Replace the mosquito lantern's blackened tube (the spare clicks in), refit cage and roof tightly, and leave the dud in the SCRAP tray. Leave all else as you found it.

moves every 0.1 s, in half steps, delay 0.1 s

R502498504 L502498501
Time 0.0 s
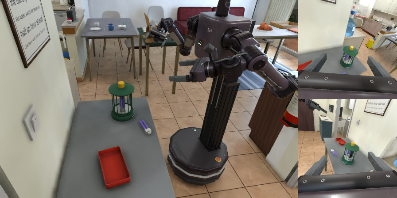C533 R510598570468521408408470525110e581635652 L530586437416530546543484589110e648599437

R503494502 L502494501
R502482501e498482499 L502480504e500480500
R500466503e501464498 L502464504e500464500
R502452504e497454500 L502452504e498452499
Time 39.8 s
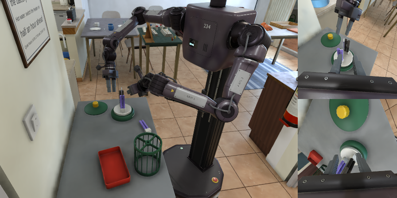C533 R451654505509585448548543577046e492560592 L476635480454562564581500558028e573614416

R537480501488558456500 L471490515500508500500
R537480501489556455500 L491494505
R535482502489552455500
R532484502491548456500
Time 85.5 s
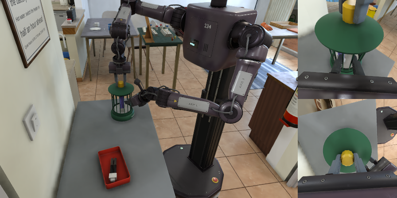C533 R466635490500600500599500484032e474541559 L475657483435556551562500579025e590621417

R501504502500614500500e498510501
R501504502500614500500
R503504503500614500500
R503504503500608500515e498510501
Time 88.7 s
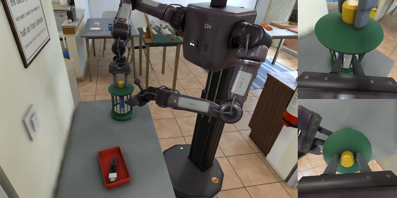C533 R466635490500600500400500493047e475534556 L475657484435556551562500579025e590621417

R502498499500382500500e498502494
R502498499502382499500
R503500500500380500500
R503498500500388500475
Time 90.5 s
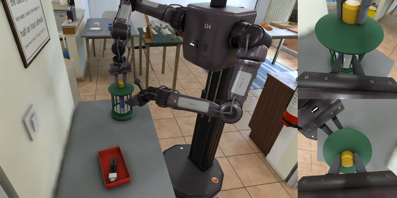C533 R466635490500600501406500466032e474537557 L475657484435556551562500579025e590621417

R502500499498618501500
R502500499498620501500
R502500499500620503500e497514500
R502500499500618503500
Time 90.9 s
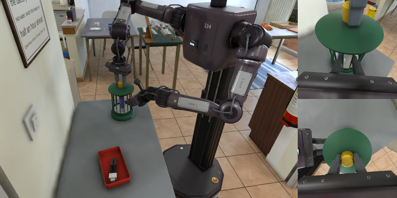C533 R466635490500600500422500562032e474541559 L474657484435556551562500579025e590621417

R502500499500618503500e498510501
R502500499500618503500e500494497
R502500499501618502500
R502500499501618502500e497504497
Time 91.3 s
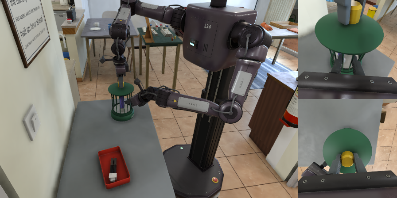C533 R466635490500600500489500599032e474542559 L474657484435556551562500579025e590621417

R502500499501618502500e498500494
R502500499501618502500e499492496
R502500499501620502500
R502500499501618502500e497506497
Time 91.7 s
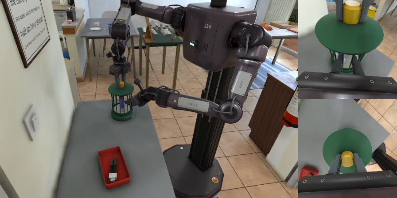C533 R466635490500600500571500571032e474542559 L474657484435556551562500579025e590621417

R503500500501618502500e498496491
R503500500500618500500e499492493
R503500500500620500500
R503500500500620500500e499506498
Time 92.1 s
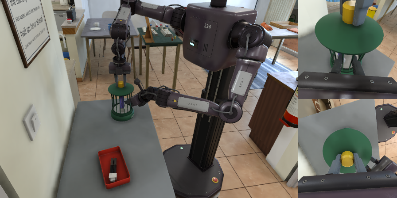C533 R466636490500600500598500478032e474542559 L474657484435556551562500579025e590621417

R502500499500620500500e499494493
R502500499500618500500
R502500499500610500515e498506494
R502500499500570500500
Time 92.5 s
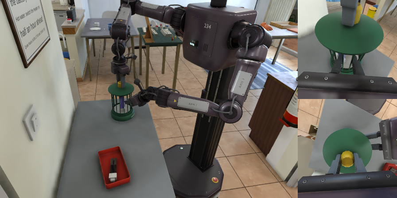C533 R466636490500600500544500410032e474542559 L474657484435556551562500579025e590621417

R502500499500524500500
hold
hold
R503498500
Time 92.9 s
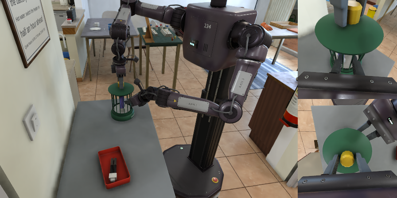C533 R465636490500600500525500403047e474543559 L474657484435556551562500579025e590621417

R503498500500492500500
R503498500500450500500
R503498500500406500500
R503498500500386500500e501484492
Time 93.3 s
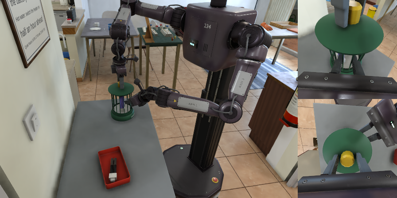C533 R465636490500600500549500413047e474542559 L474657484435556551562500579025e590621417

R503500500501382502500
R502498499501380502500
R502498499500380500500e501484489
R502498499500382500500
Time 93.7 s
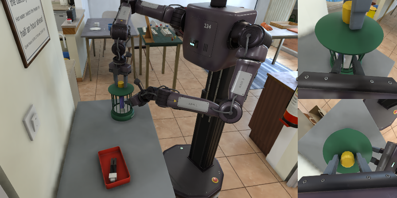C533 R466636490500600500596500472047e474540558 L474657484435556551562500579025e590621417

R503498500500382500500
R503498500500380500500e502482490
R503500500501380502500
R502498499501382502500e499496493
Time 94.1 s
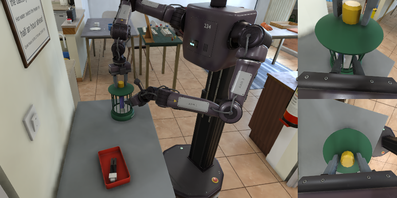C533 R465636490500600500574500567047e475535557 L474657484435556551562500579025e590621417

R503498500500382500500
R503500500500380500500
R502498499500380500500e498504494
R504498499500382500500
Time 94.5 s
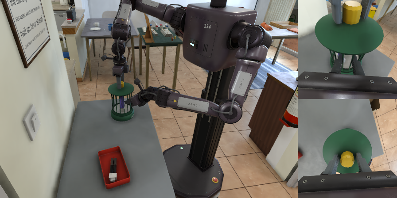C533 R465636490500600500494500600047e475535557 L474657484435556551562500579025e590621417

R503500500500382500500
R502498499501380502500e497504497
R502498499501380502500
R503500500500382500500
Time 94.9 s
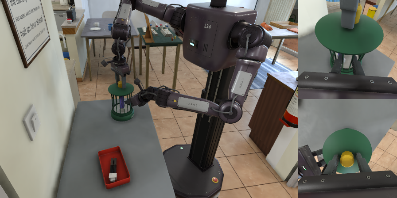C533 R466636490500600500425500566047e475535557 L474657484435556551562500579025e590621417

R503498500500382500500e499504498
R503498500500380500500
R503500500500380500500
R502498499500382500500e499500496
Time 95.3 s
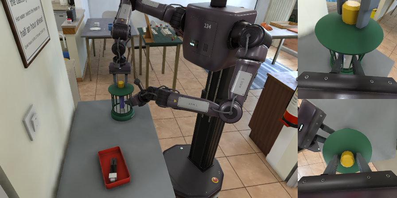C533 R466636490500600500404500471047e475535557 L474657484435556551562500579025e590621417

R502498499501382502500
R503500500501380502500
R503498500502388499475
R503498500502432499500
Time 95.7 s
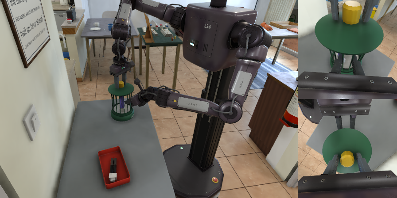C533 R465636490499600500453499412047e475534556 L474657484435556551562500579025e590621417

R502498499500476500500
hold
hold
hold
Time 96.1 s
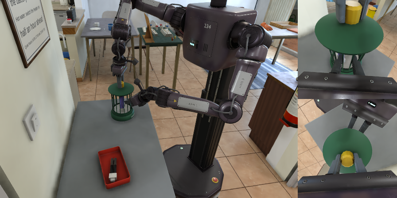C533 R465636490500600500482500402032e475533556 L474657484435556551562500579025e590621417

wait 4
R502500499
hold
hold
R502500499500550500500
R502500499500600500500
R502500499498618501500e497514503
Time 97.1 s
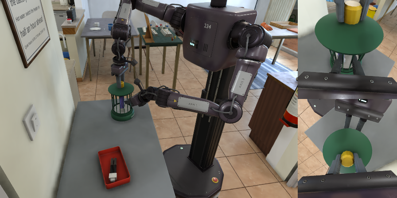C533 R465636490500600500458500409032e475534556 L474657484435556551562500579025e590621417

R502500499498620501500
R502500499498620501500
R500500497498618501500
R500500497498618501500e497514500
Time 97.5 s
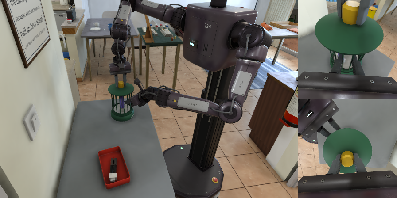C533 R466636490500600500401500488032e474538558 L474657484435556551562500579025e590621417

R502500499498620501500
R502500499498620501500
R500500500500620503500
R500500500501618502500e497512500
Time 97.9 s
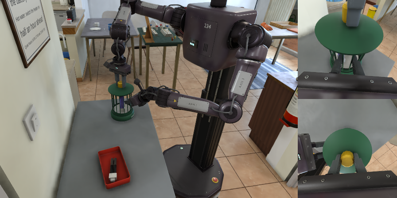C533 R466636490500600500429500570032e474542559 L474657484435556551562500579025e590621417

R500500500501618502500
R502500499501620502500e499494496
R500500500501620502500
R500500500501618502500e498504494
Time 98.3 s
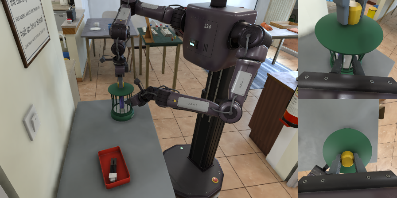C533 R465636490500600500500500600032e474542559 L474657484435557551562500579025e590621417

R500500500501618502500e498502494
R500500500501620502500e499492496
R500500500501620502500
R500500500500620500500e499504498
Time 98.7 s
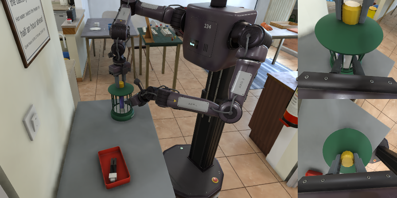C533 R465636490500600500585500553032e474543559 L474657484435557551562500579025e589621417

R500500500500618500500e499494493
R500500500500618500500e499494493
R502500499500618500500
R502500499500620500500e498506494
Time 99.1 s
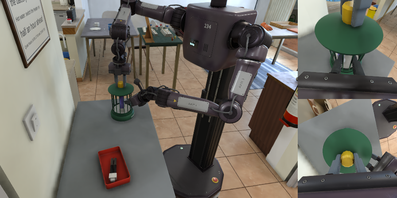C533 R465636490500600500595500468032e474543559 L474657484435557551562500579025e589621417

R500500500500618500500e499494493
R501500502500590500500
R504498499500472500500 L503498500500500500500
R504498499 L503498500
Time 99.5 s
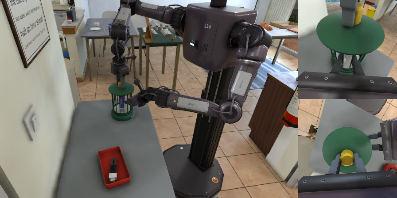C533 R465636490500600500573500432033e474542559 L474657484435556551562500578025e590621417

hold
hold
hold
R506498501500502500500 L503502497
R506498501500508500500 L503506497
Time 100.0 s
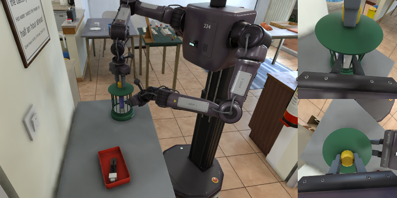C533 R465636490500600500579500439032e474542559 L474657484435556551562500578025e590621417

R506498501500514500500 L503508497
R504498499500516500500
R502498499500514500500
R500498497
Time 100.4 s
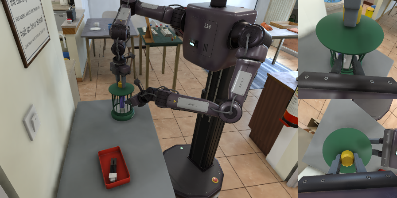C533 R466636490500600500575500434032e474542559 L474657484436556553564500577025e589620417

hold
hold
R500498497500512500500
R500498497500518500500
R502498499500520500500
